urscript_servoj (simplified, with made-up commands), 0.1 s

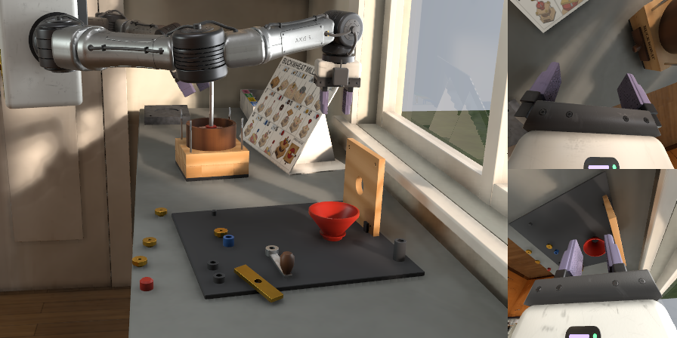R joints 93 56 -85 69 89 -98 -60, 593 -487 253, -1 0 -100, 95 -30 -1, 38. L joints 79 58 -85 129 67 -64 32, 463 180 181, 37 -33 -86, -67 -75 0, 94. Torso joints 352. Base. Camera -89 -1795 563, 34 89 -30, 94 -35 2
right: servoj([1.6225, 0.9836, -1.4876, 1.2061, 1.5586, -1.7055, -1.0463])
right: rq_move(153)
left: servoj([1.3835, 1.0107, -1.4798, 2.2500, 1.1776, -1.1256, 0.5670])
left: rq_move(0)
set_torso([0.352])
set_base([0.000, 0.000, 0.0000])

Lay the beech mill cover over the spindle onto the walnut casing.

right: servoj([1.6114, 0.9358, -1.5018, 0.9880, 1.5328, -1.6708, -1.3231])
left: servoj([1.3876, 1.0111, -1.4779, 2.2505, 1.1836, -1.1287, 0.5659])
set_torso([0.350])
